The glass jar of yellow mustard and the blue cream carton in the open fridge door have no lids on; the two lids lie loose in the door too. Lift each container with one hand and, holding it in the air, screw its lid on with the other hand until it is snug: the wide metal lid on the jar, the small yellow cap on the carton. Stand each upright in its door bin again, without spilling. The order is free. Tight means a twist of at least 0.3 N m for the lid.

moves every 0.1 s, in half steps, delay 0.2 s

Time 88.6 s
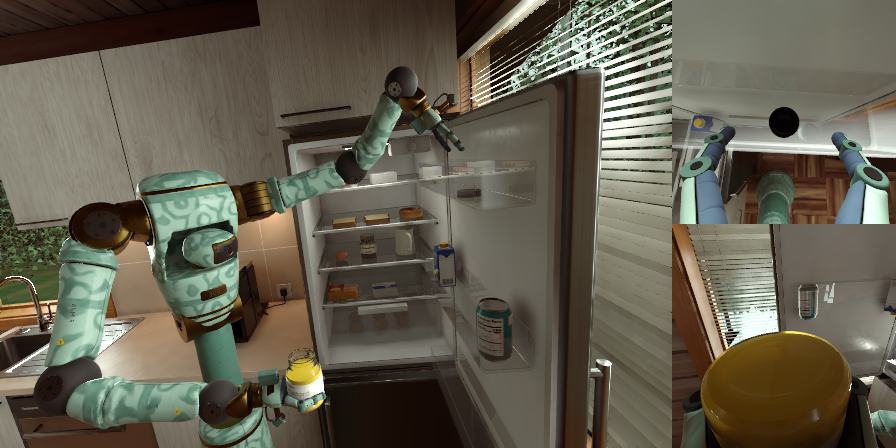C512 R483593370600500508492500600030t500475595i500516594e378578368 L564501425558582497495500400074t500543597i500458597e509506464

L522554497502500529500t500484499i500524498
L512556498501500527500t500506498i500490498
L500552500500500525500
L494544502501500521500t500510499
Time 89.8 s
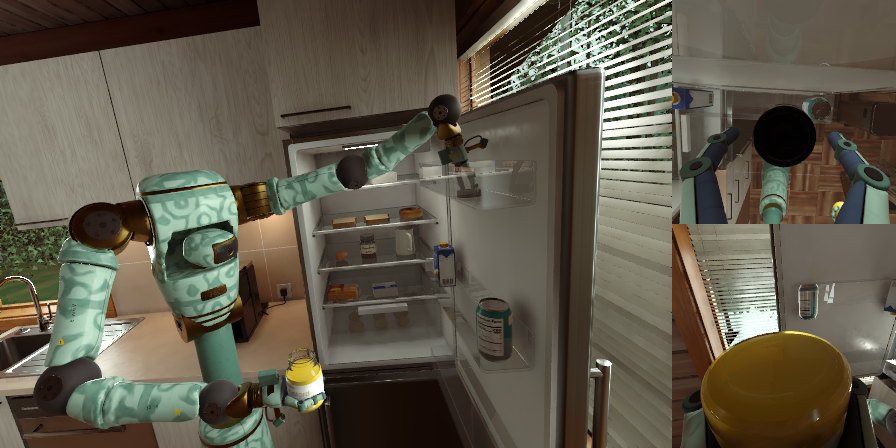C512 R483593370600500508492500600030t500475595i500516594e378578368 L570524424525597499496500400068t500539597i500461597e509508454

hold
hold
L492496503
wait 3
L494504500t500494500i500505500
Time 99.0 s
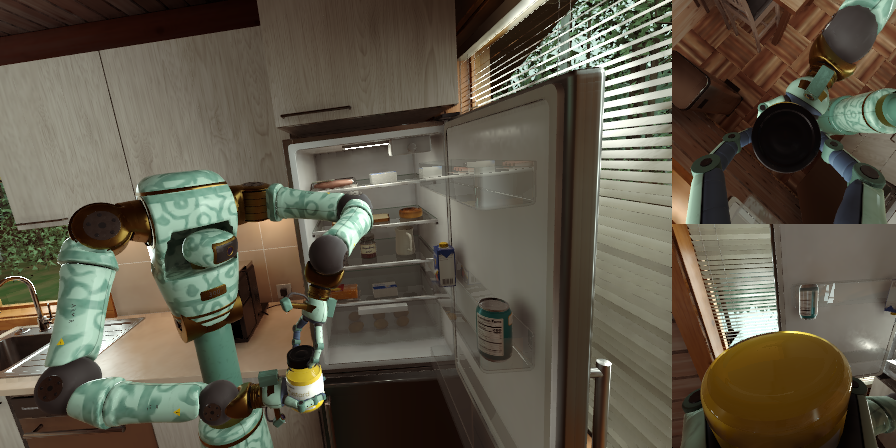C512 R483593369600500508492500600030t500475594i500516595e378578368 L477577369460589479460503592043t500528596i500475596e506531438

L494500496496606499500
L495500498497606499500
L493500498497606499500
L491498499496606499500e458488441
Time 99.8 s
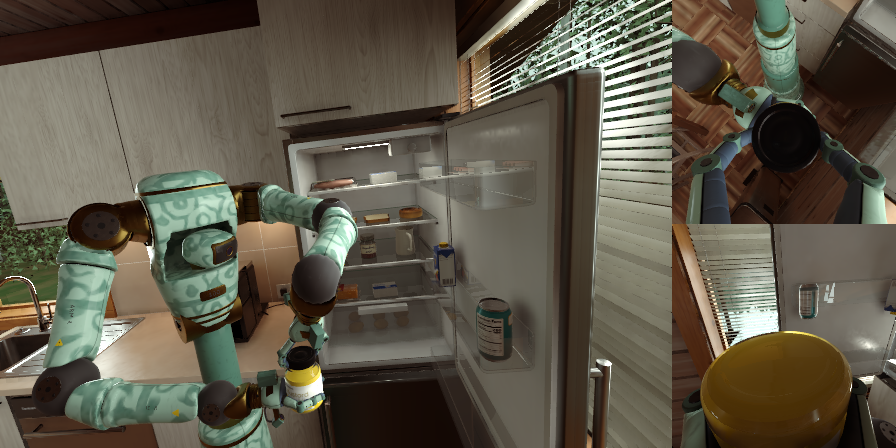C512 R482593369600500508492500600030t500475594i500516595e378578368 L476577368478590537592507539043t500528596i500475596e491529414

L494500506497606499500
L494498506498606501500e496482495
L496500506498606501500e503476501
L496500508498606501500
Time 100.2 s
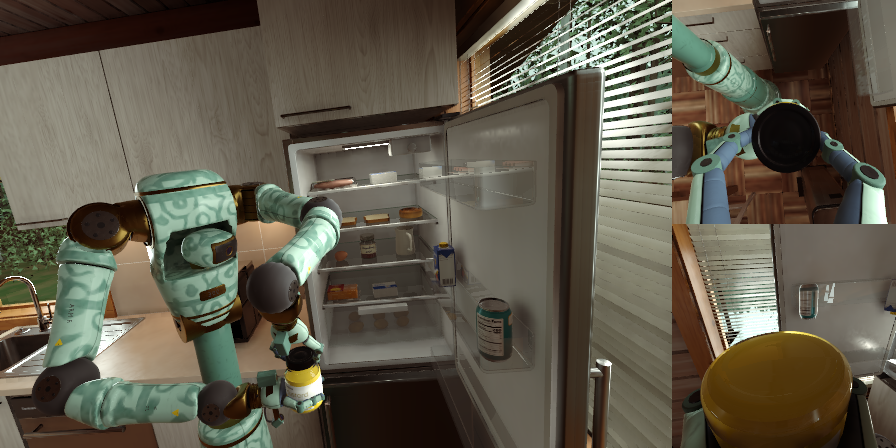C512 R482593369600500508492500600030t500475594i500516595e378578368 L476577368511591540592506462043t500528596i500475596e489526411

L496498508498604501500
L497500510498598501500
L498500507498562501500
hold
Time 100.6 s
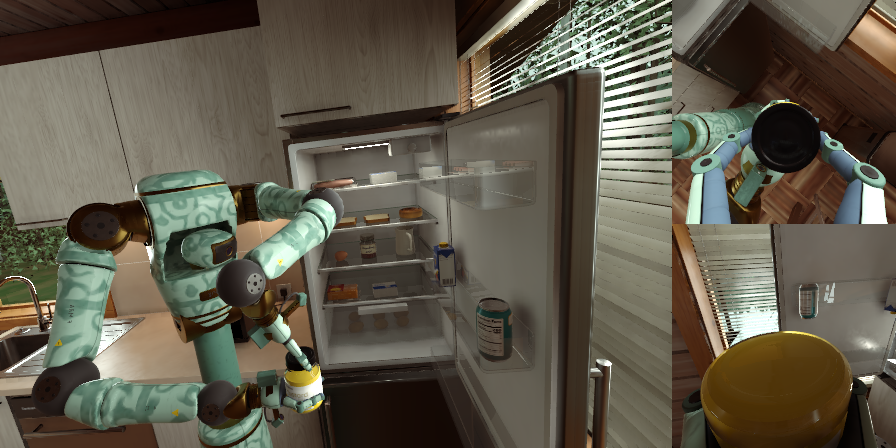C512 R482593369600500507493499600030t500475594i500515595e378578368 L476577369536591520540505408043t500528596i500475596e492522414

L499498503500504500500
hold
L497498503500506500500
L498500505500526500500
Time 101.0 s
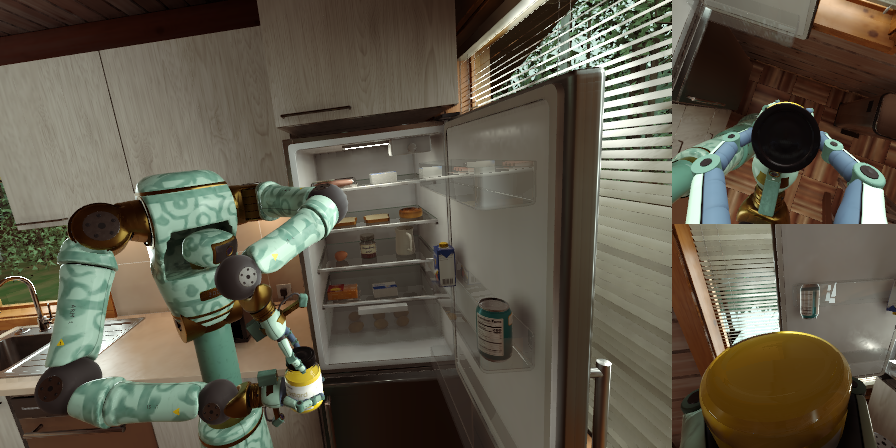C512 R482593369600500506494500600030t500475594i500515595e378578369 L476577369539591513523504403043t500528596i500475596e492522414

L500500506500542500500
L500498506500532500500
hold
hold
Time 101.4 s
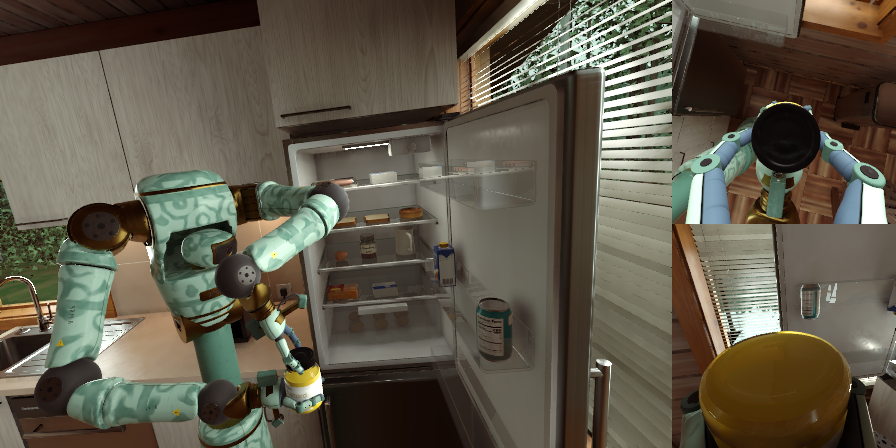C512 R482593369600500506494500600030t500475594i500515595e378579369 L476578369540591505506503400043t500528596i500475596e494521416

hold
Lt500472491i500538481
Lt500490499i500515497
Lt500501500i500499500
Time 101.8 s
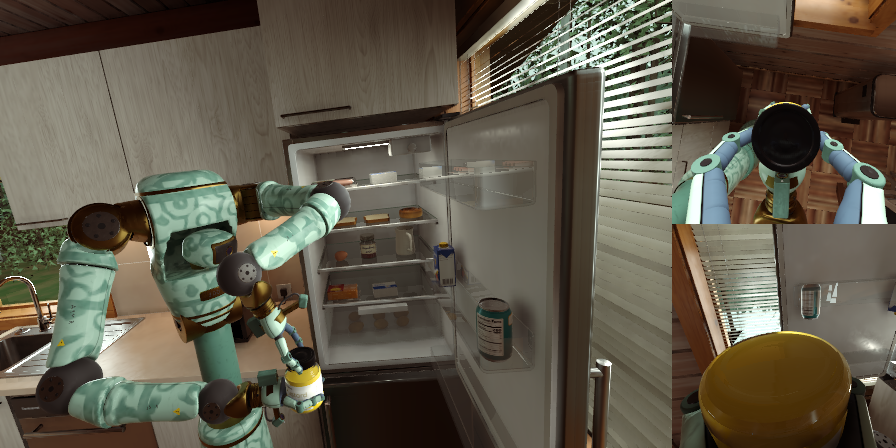C512 R482593369600500506494500600029t500475594i500515595e378579369 L476578369541591504504503400043t500528596i500475596e494521416

Lt500503500i500497500
Lt500504500i500496500
Lt500515500i500484500
Lt500513500
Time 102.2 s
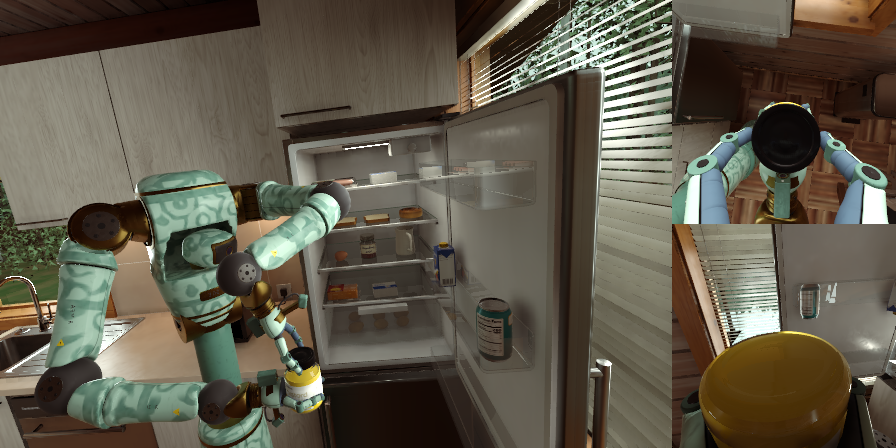C512 R482593369600500507493500600029t500475594i500515595e378578368 L476578369541591504503503400050t500532596i500472596e494521416

L499498503500500500500t500507500i500490500
hold
hold
hold
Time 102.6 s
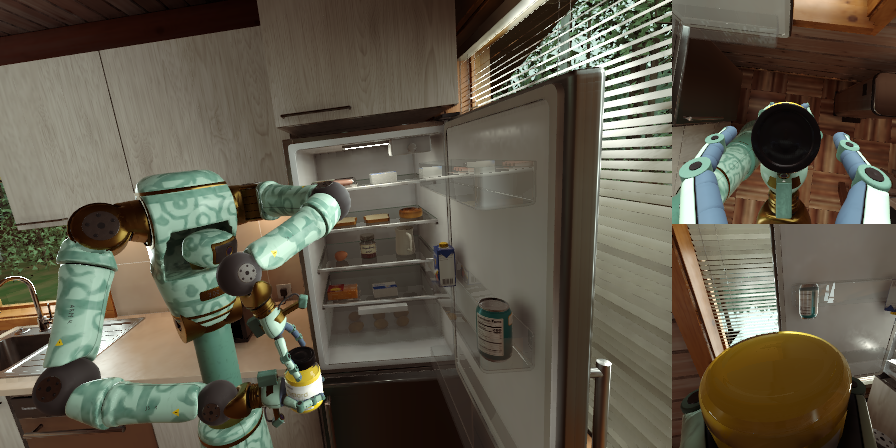C512 R482593369600500508492500600029t500475594i500515595e378578368 L476578369540591504503503400075t500543596i500458597e494521416

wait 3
L499498503500492500500
L498496501500458500500
L497492499500420500500e479508478
L499492498502402499500e477510476
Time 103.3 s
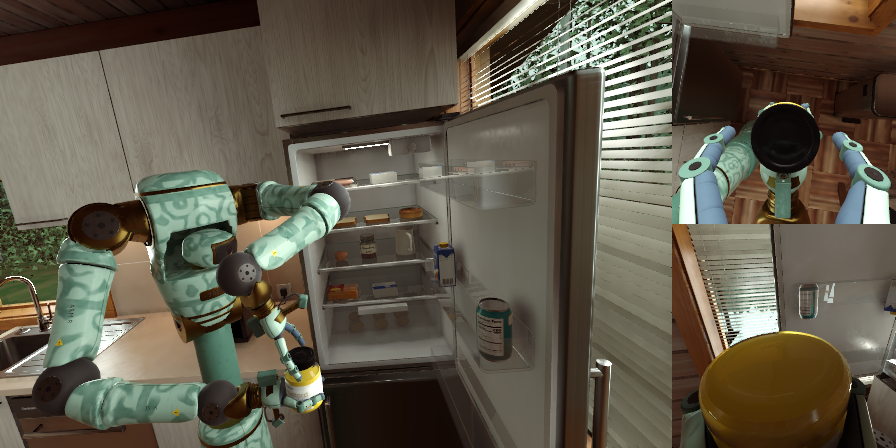C512 R482593369600500508492500600029t500475594i500515595e378578368 L476577369540591507509504400075t500543596i500458597e493521415

L501496497502398499500e478516478
L502498499502398499500
L503498501502398499500
L503498501500400500500
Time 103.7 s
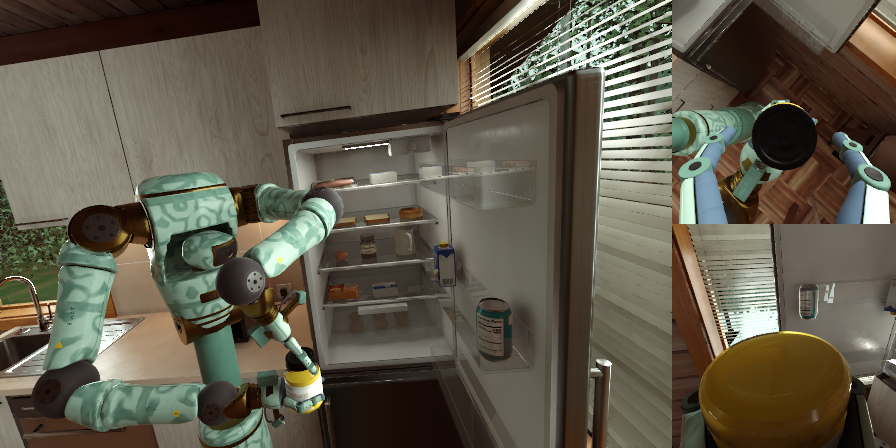C512 R482592369600500508492500600029t500475594i500515595e378578368 L476576368525591533573504431075t500543596i500458597e489524411

L505498502500400500500
L505498502502398499500e507508508
L506498504502398499500
L506498504502398499500
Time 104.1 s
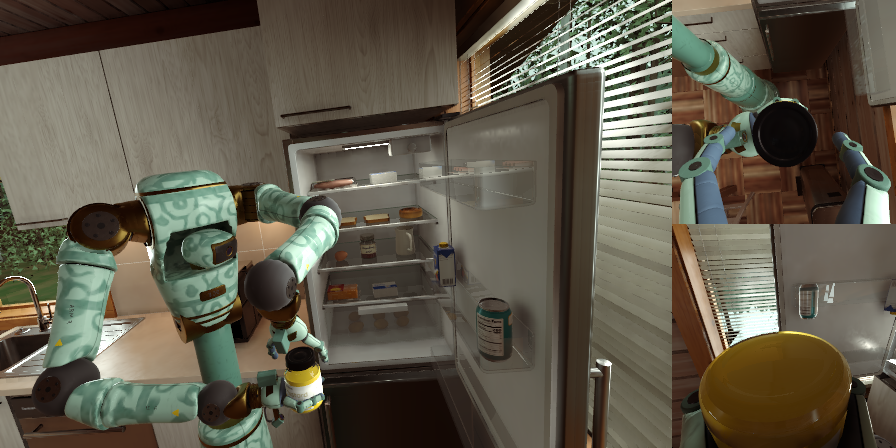C512 R482593369600500508492500600029t500475594i500515595e378578368 L476576368495590542600505500075t500543596i500458597e489528412

L505498507502398499500
L505498509502398499500
L503498509502398499500e537504551
L501498508502398499500
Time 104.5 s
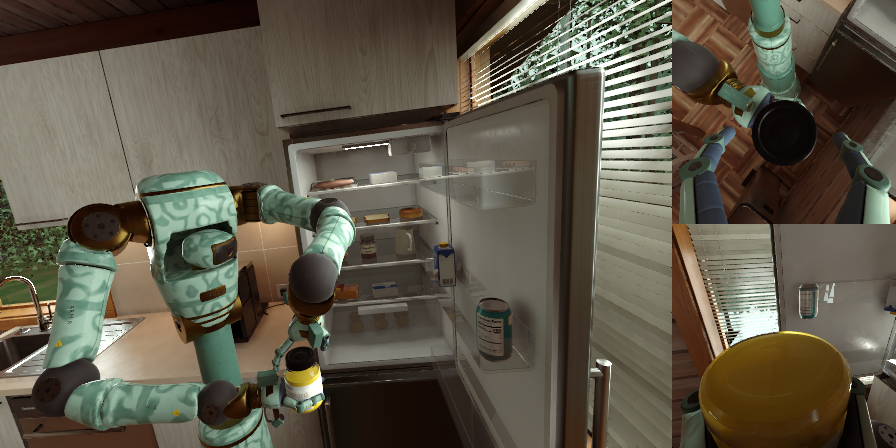C512 R482593369600500508492500600029t500475594i500515595e378578368 L477576368467590529572504569075t500543596i500458597e496530420

L501498508502398499500
L501498508502398499500
L499496509502398499500e527494558
L496498508502398499500e522488550
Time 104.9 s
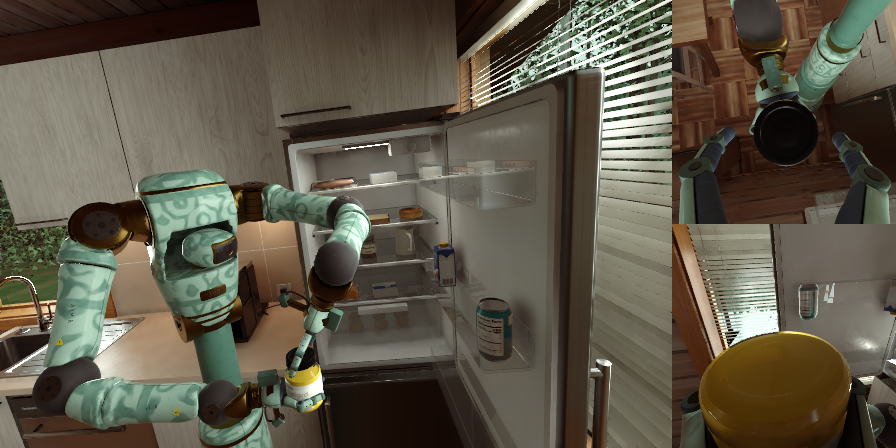C512 R483593369600500508492500600029t500475594i500515595e378578368 L478576368456590500505503600075t500543596i500458597e504531433

L496498508502398499500
L494498506502398499500
L494498506502404499500
L494502508499432503500
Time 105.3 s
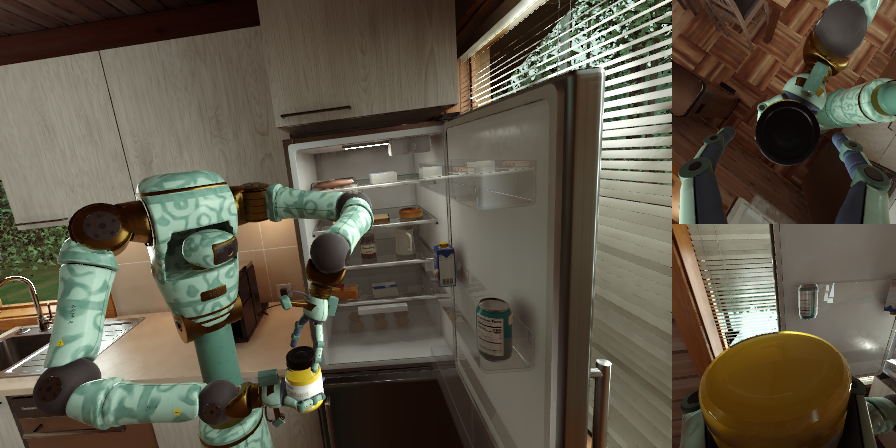C512 R483593370600500508492500600029t500475594i500515595e378578368 L478576369469590471435502576075t500543596i500458597e508528443

L497504510493462505500
L496508512489474506500
L497510516487472507500
L495512517486472507500
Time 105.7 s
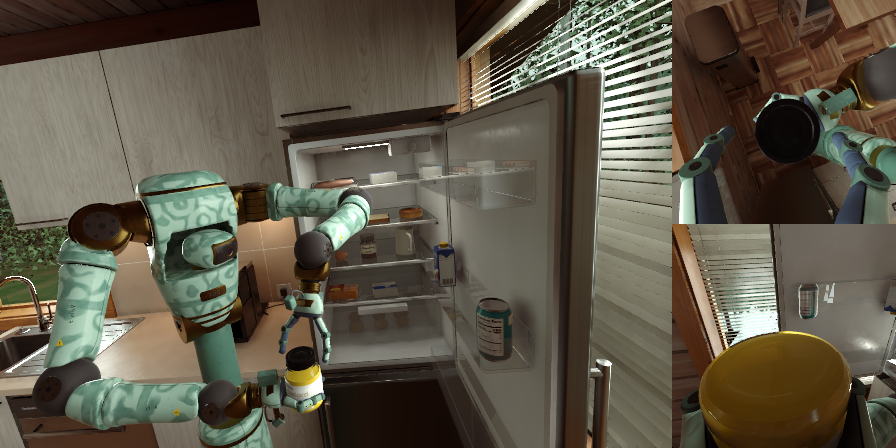C512 R483593369600500508492500600029t500475594i500515595e378578368 L477577370482589457409502541075t500543596i500458597e509529447

L494514513487474505500
L495518504489476504500
L496522495491480505500e496518499
L496524489493484505500
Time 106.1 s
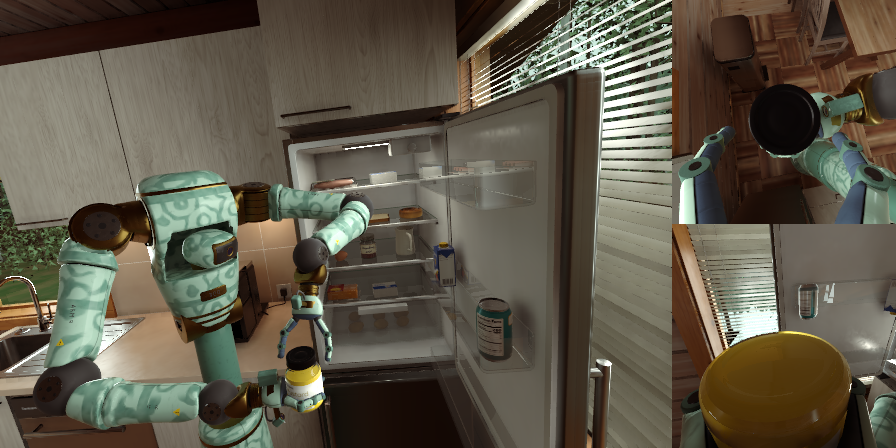C512 R483593370600500508492500600029t500475594i500515595e378578368 L477580373488583446402500522075t500543596i500458597e509534452

Rt500525491i500465479 L495524485492486503500
L494520489494490502500
L495512493496492501500
L497506497
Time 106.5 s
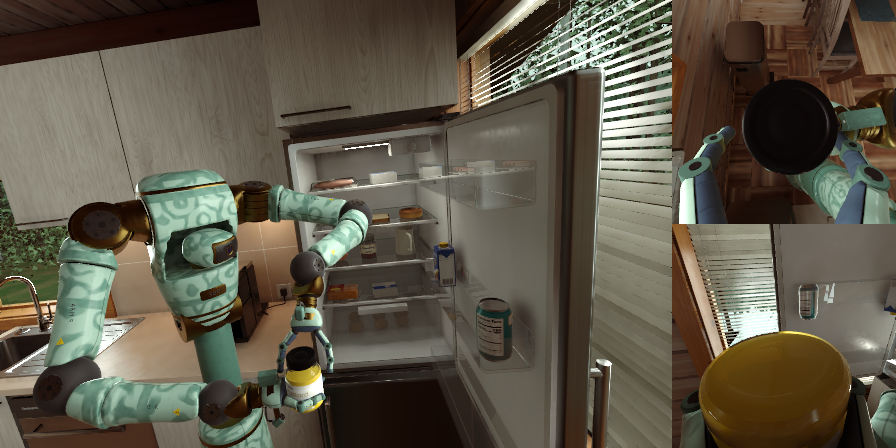C512 R483593369600500508492500600029t500475594i500515595e378578368 L477585370492580440401498510075t500543596i500458597e507538451

hold
hold
hold
L496496501t500495500i500505500
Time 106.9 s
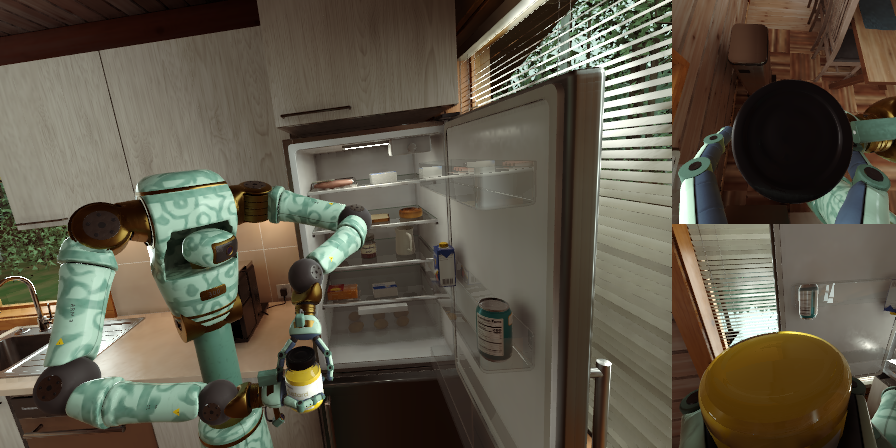C512 R483593369600500508492500600029t500475594i500515595e378578368 L477586369494579439400498508075t500543596i500458597e507539450

L496494501
Li500505500
Lt500497500i500505500
Li500505500
Lt500502500i500505500
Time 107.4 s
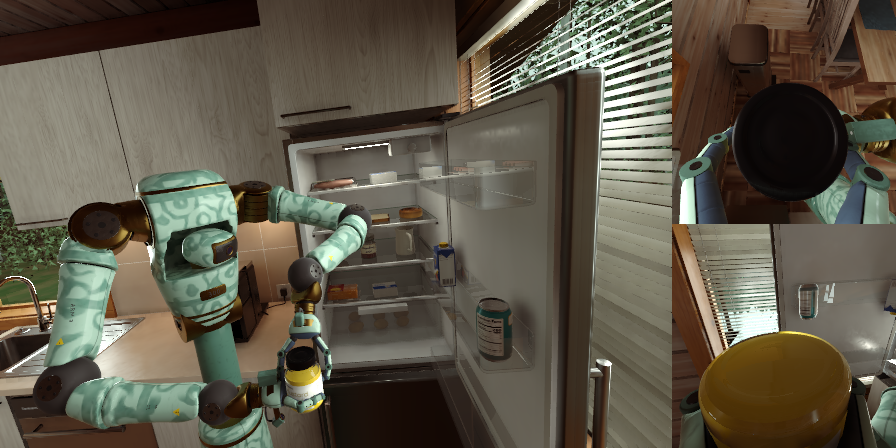C512 R483593369600500508492500600029t500475594i500515595e378578368 L477586369494579439400498508064t500538596i500463597e507539450

Lt500504500i500505500
Li500505500
Li500505500
Lt500494500
Lt500482500i500520497
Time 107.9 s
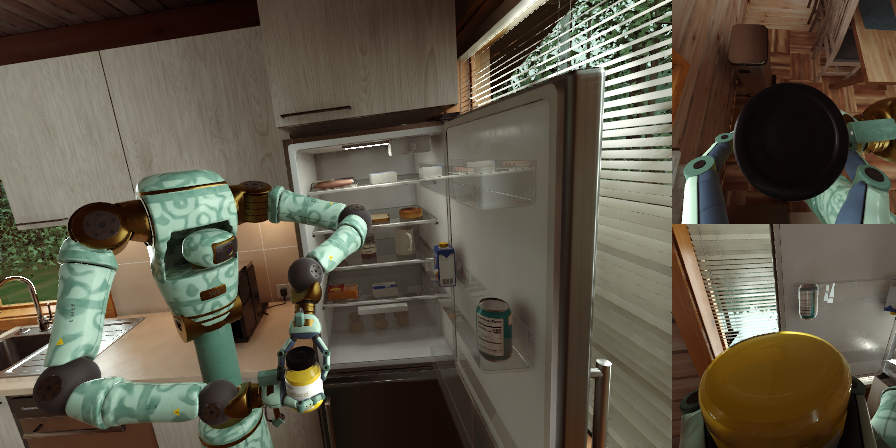C512 R483593369600500508492500600029t500475594i500515595e378578368 L477586369494579439400498508061t500541596i500469597e507539450

Lt500471496i500536488
Lt500466491i500545477
hold
Lt500466490i500545475
hold
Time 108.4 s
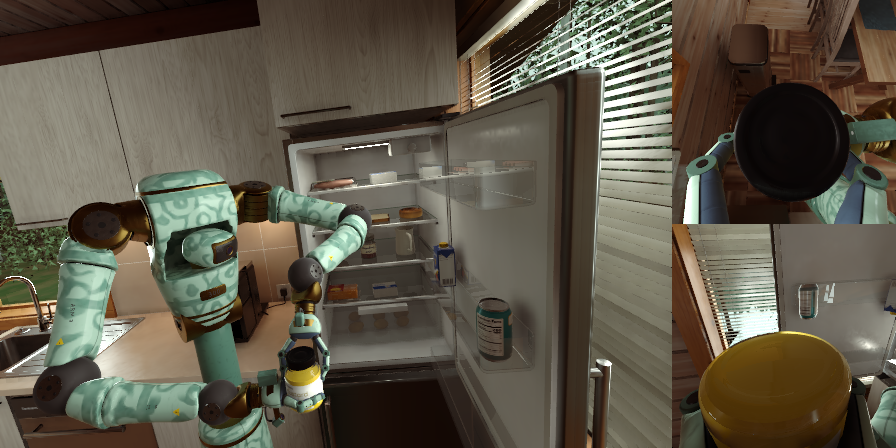C512 R483593369600500508492500600029t500475594i500515595e378578368 L477586369494579439400498508052t500533596i500471597e507539450

Li500546475
L496498501
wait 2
Rt500513498i500480493
Rt500501500i500499500
Rt500498500i500502500
Rt500497500i500503500
Rt500492501i500513501
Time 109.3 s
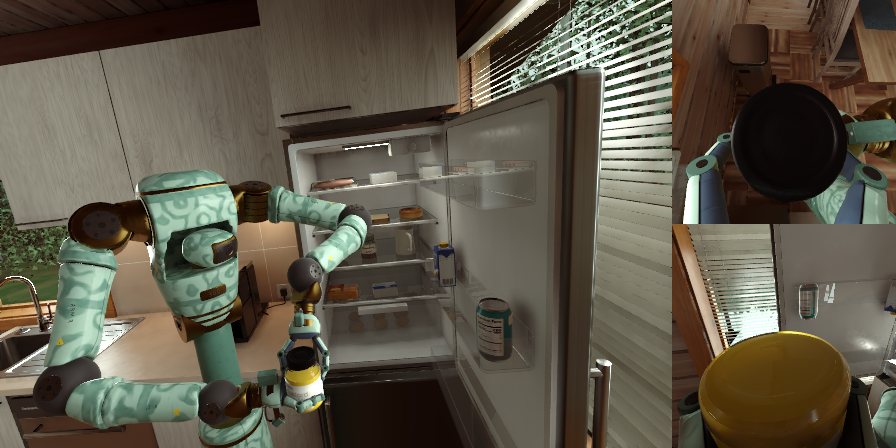C512 R483593369600500508492500600036t500472594i500518595e378578368 L476586369494579439400498508052t500533596i500471597e507539450

Rt500481501i500529500
Rt500476500i500537497
Rt500485500i500524498
Rt500497500i500507499
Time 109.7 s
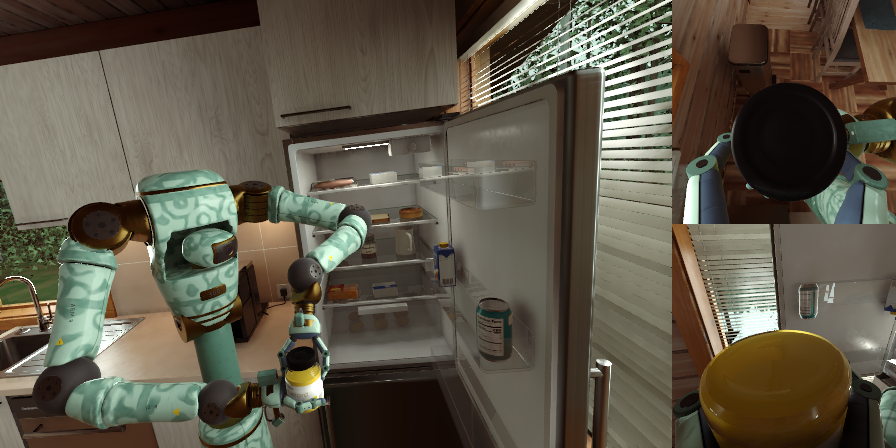C512 R483592369600500508492500600080t500453596i500544597e378578368 L476586369494579439400498508052t500533596i500470597e507539450

Ri500496501
Rt500503501i500495502
Rt500502501i500497501
Rt500502501 L496490501
Rt500502501 L496478501
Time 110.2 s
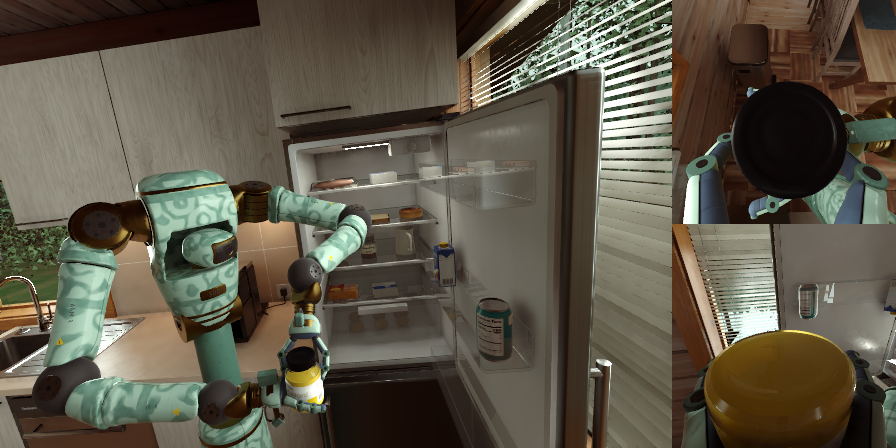C512 R483593369600500508492500600083t500449596i500549597e378578368 L476586369494579439400498508052t500533596i500470597e507539450

Rt500502501 L502464506500496500500
Rt500502501 L513454512500488500500
L534458524500474500500
Rt500499500i500501500 L561470540500456500500e509482544
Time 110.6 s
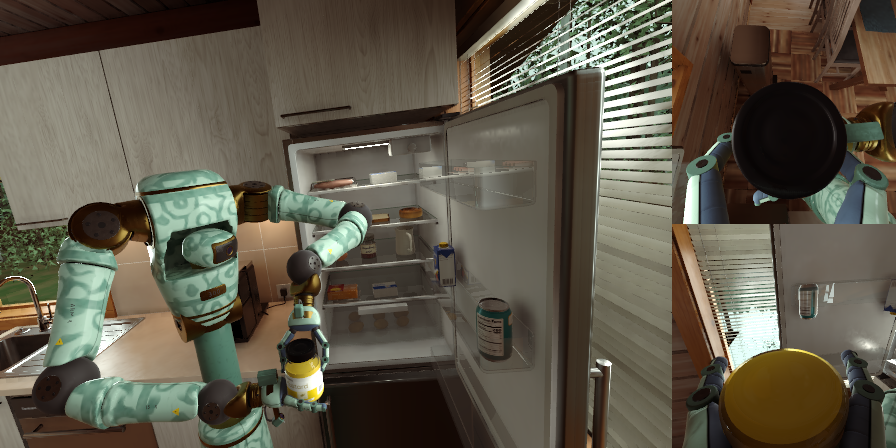C512 R483593369600500508492500600083t500451597i500549597e378578368 L478579370496579439400498504052t500533596i500471597e508536452

R492498503 L579482551499446498500e505488551
R479498501 L585488555499442498500e501492552
R461498499 L584490559500440500500e499492551
R446498498 L584488566500440500500e498488556
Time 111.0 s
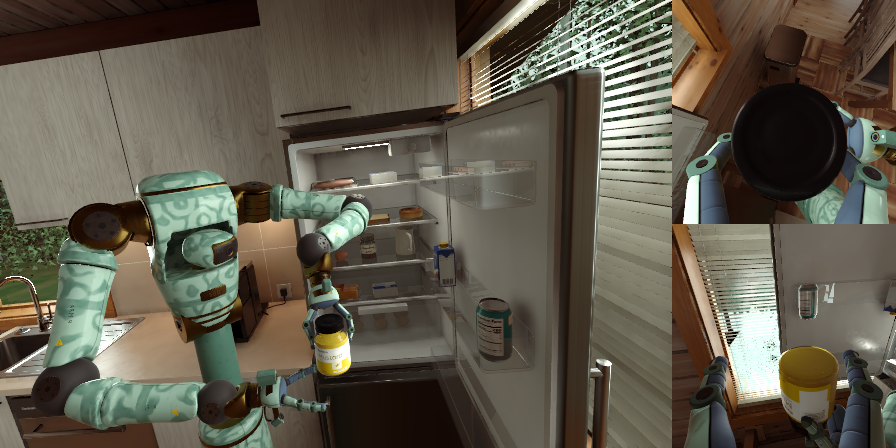C512 R481593369600500508492500600083t500450597i500550597e376578368 L494575379519579442406499467052t500533596i500471597e509534463

R437498497 L586488571502442499500e496486556
R435498495 L588486577501444497500e493482553
R444498496 L587488580499446498500
R457498498 L588490582500448500500
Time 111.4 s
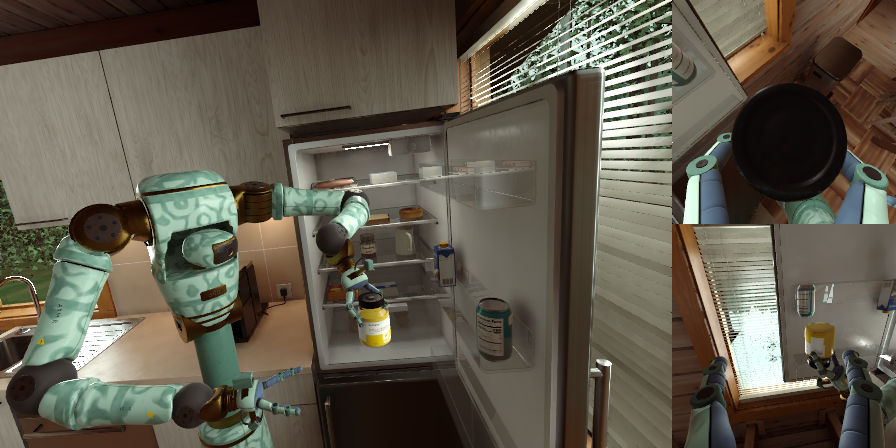C512 R469593369600500508492500600083t500450597i500550597e365576367 L514573395542579456428499430052t500533596i500471597e508531475

R472500499 L590492583500450500500
R485498499 L589492583502454499500
R494498500 L588494575502460499500
L588496564499466498500
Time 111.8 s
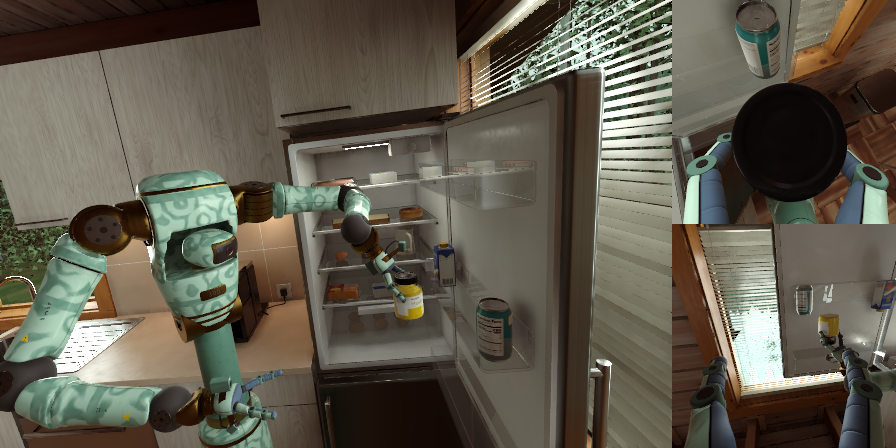C512 R463593368600500508492500600083t500450597i500550597e359573367 L534572413556579475459500409052t500533596i500471597e505528486

L587500550499474498500
L588500533500482500500
L588502520500488500500e512500473
L586502516500490500500
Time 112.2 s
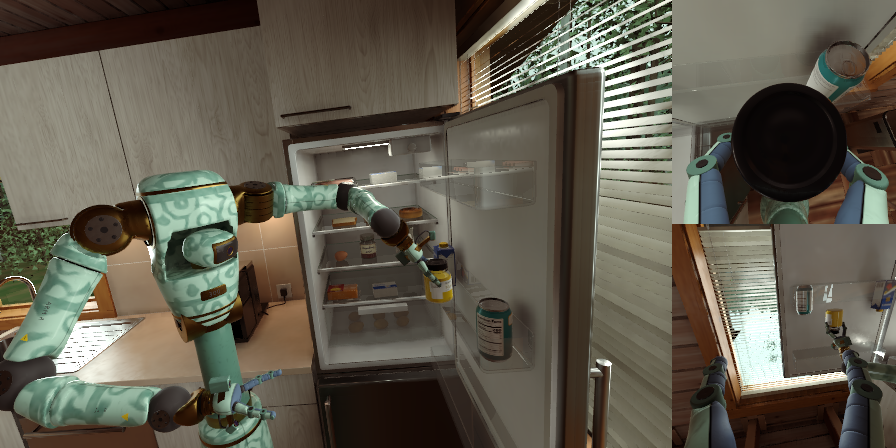C512 R463593368600500508492500600083t500450597i500550597e359573367 L555573424560579486478500402052t500533596i500471597e505527487

L571512515499490498500
L549528513
L524544508502498499500
L506558504502498499500
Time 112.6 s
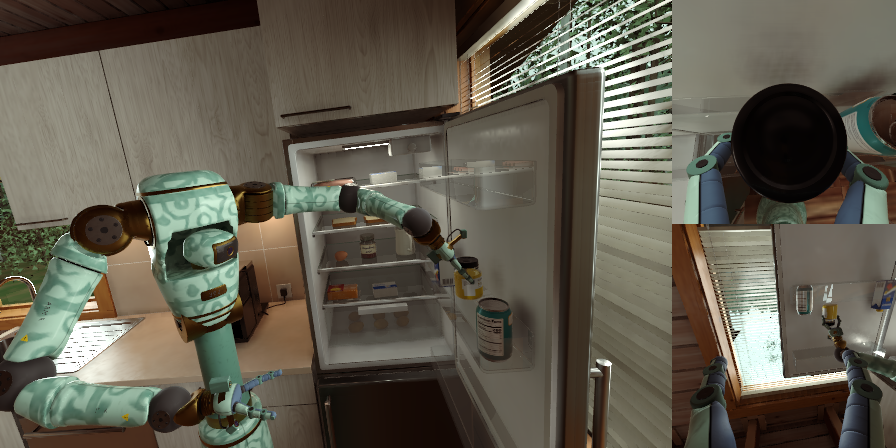C512 R463593368600500508492500600083t500450597i500550597e359574367 L571577427561579490485499401052t500533596i500471597e507529481

L498560501
L496554499
L494542500
L494528500
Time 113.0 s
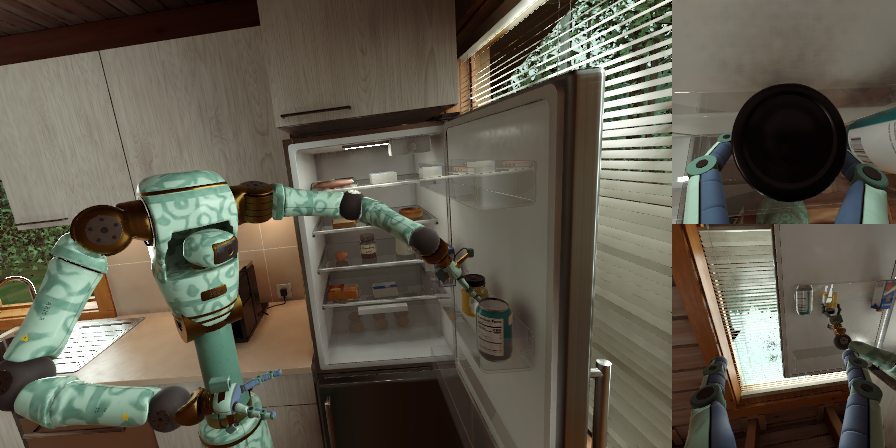C512 R463593368600500508492500600083t500450597i500550597e359574367 L573590427561579491485500401052t500533596i500471597e507534476

L494518500
L496510501
hold
L496498499
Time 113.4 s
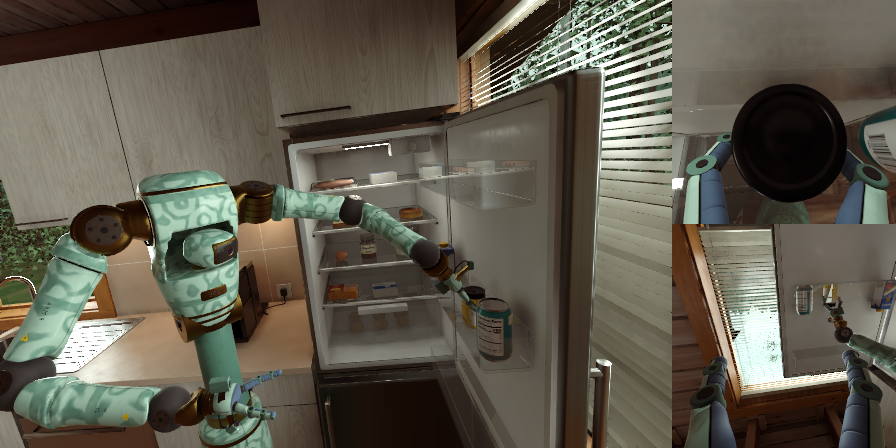C512 R463593368600500508492500600083t500450597i500550597e359574367 L573595428561579491486500401052t500533596i500471597e507537475

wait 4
R496498499
hold
R496498499
hold
hold
L496498501t500474495i500538485
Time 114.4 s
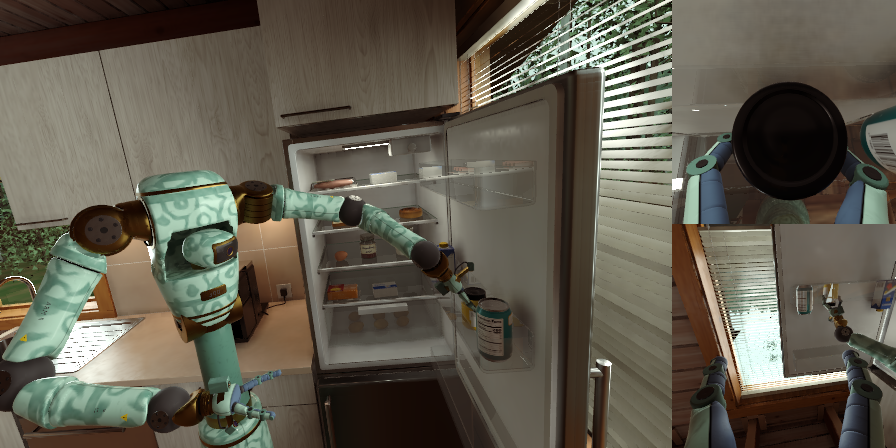C512 R463592368600500508492500600083t500450597i500550597e359573367 L572595427561579491486500401054t500534596i500469597e507537475

Lt500491500i500514499
Lt500501500i500499500
Lt500503500i500497500
Lt500504500i500496500
Lt500512500i500487500
Lt500509500i500489500
L496498499t500505500
Lt500499500
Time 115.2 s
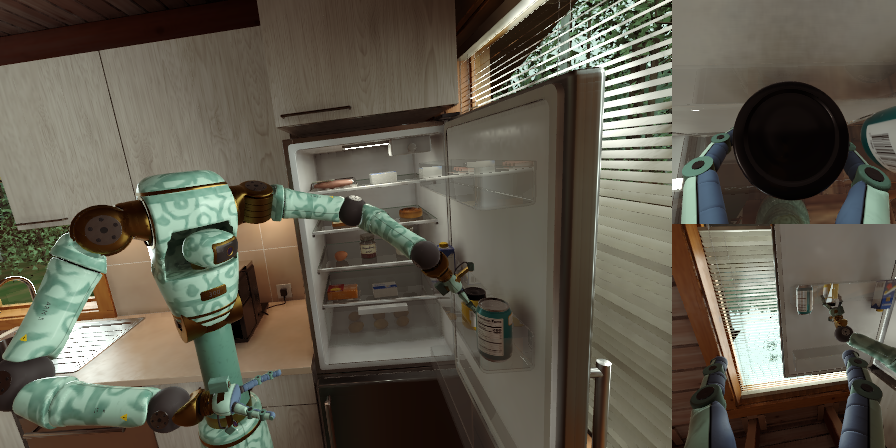C512 R463592368600500508492500600083t500450597i500550597e359573367 L572595428561579491486500401075t500545596i500459597e507537475

hold
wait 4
L494496502
L488484502
L478468503
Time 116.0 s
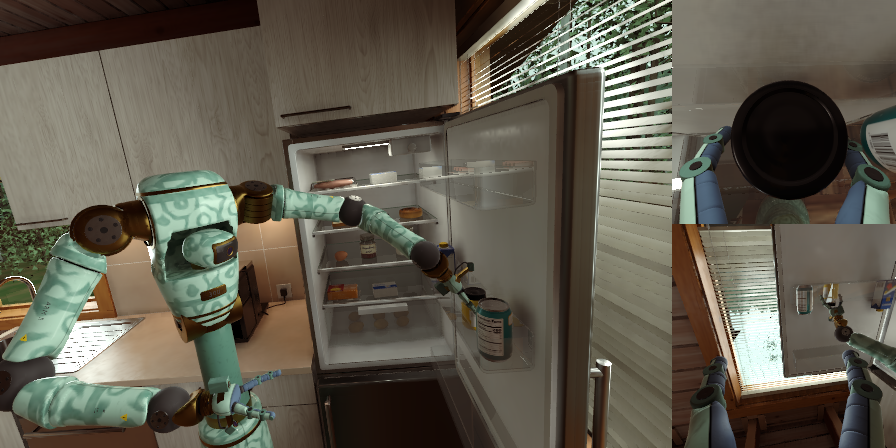C512 R463592368600500508492500600083t500450597i500550597e359573367 L572595427561579491486500401076t500544596i500457597e507537475

L467452507
L456442507
L443444507
L433458509
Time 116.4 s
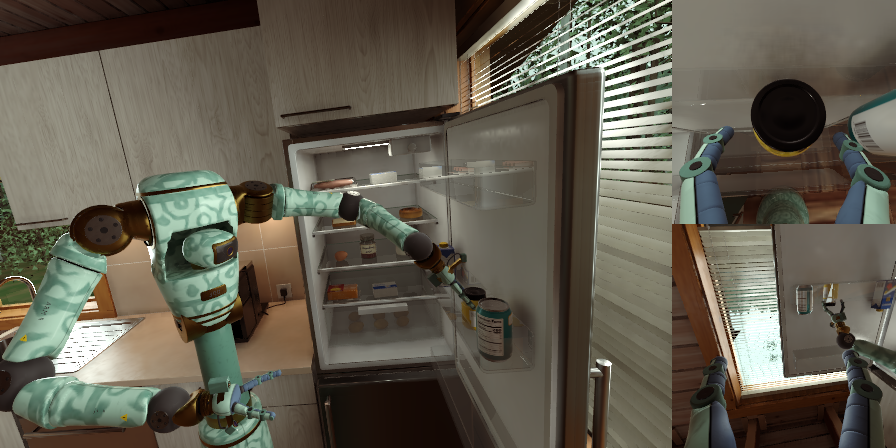C512 R463592368600500508492500600083t500450597i500550597e359573367 L566586428561579491485500401076t500544596i500457597e506532482

L435476508
L443490505
L449498505
L451498505e489512517
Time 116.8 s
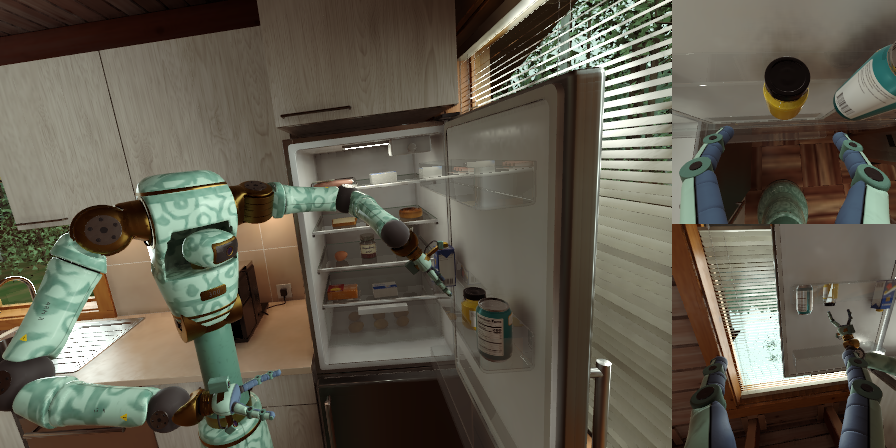C512 R462592368600500508492500600083t500450597i500550597e359573367 L553580430561579491486500401076t500544596i500457597e503529490

L449498505e485524522
L448500508e482534521
L460498506e484530516
L480498505e492516507
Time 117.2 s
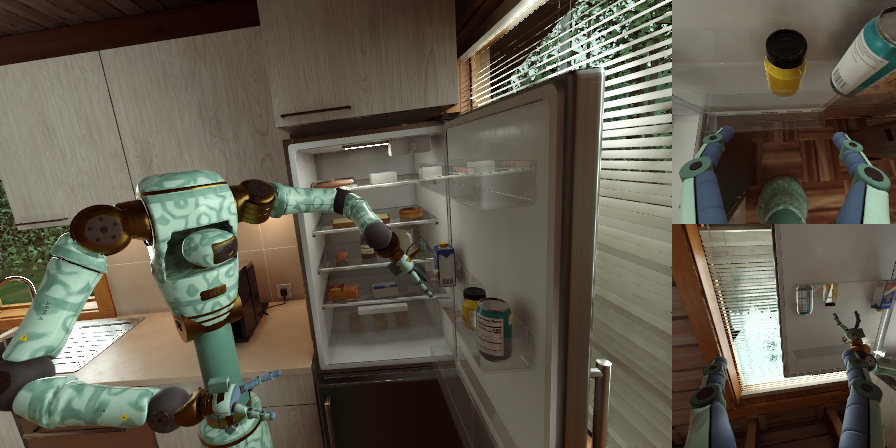C512 R463592368600500508492500600083t500450597i500550597e359573367 L543580431561579491485500401076t500544596i500457597e500533494

hold
hold
hold
hold
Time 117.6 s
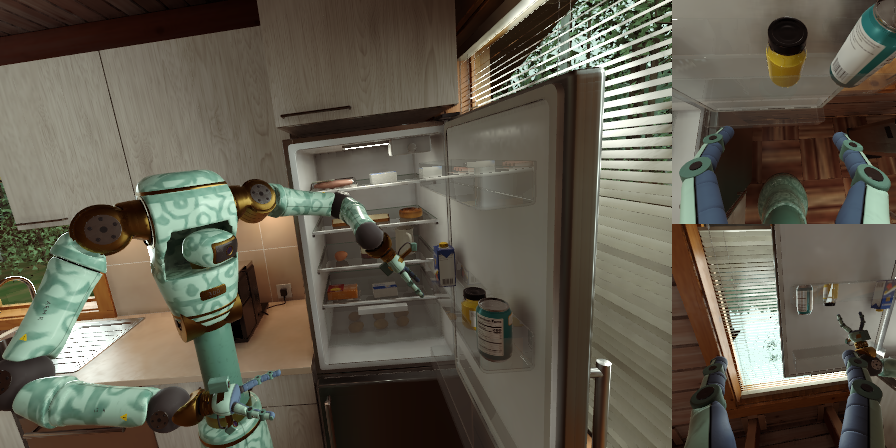C512 R463592368600500508492500600083t500450597i500550597e359573367 L541580431561579491485500401076t500544596i500457597e499535495

hold
hold
hold
hold
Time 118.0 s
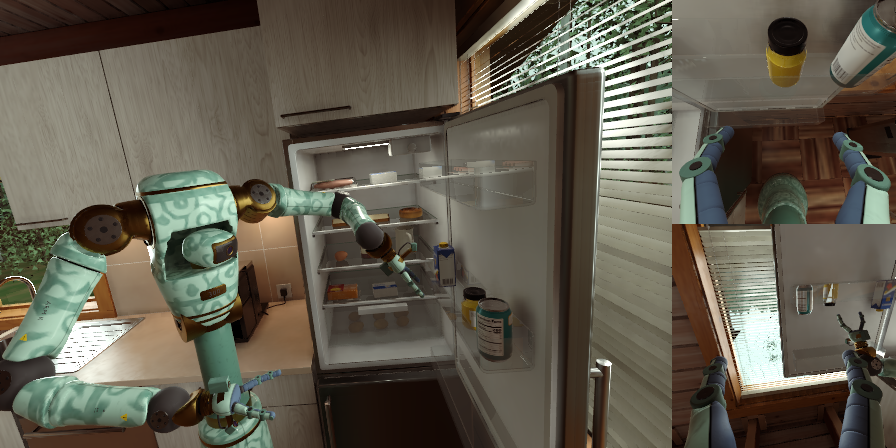C512 R463592368600500508492500600083t500450597i500550597e359573367 L541580431561579491485500401076t500544596i500457597e499534495

hold
hold
hold
hold
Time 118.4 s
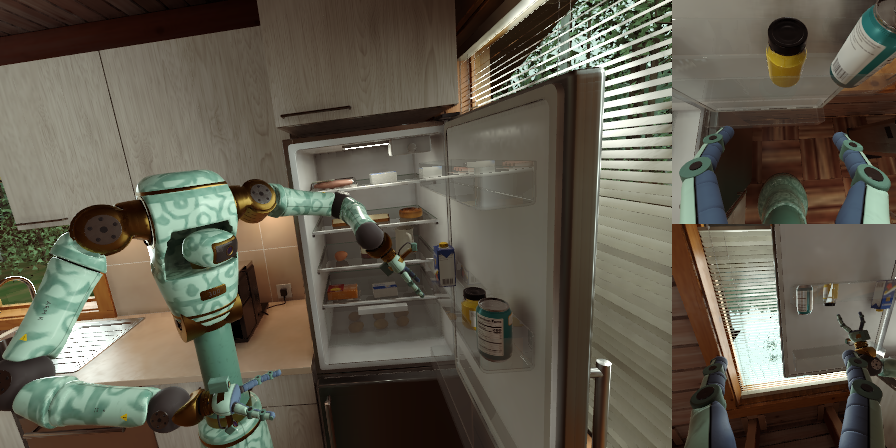C512 R463592368600500508492500600083t500450597i500550597e359573367 L541580431561579491485500401076t500544596i500457597e499534495

done
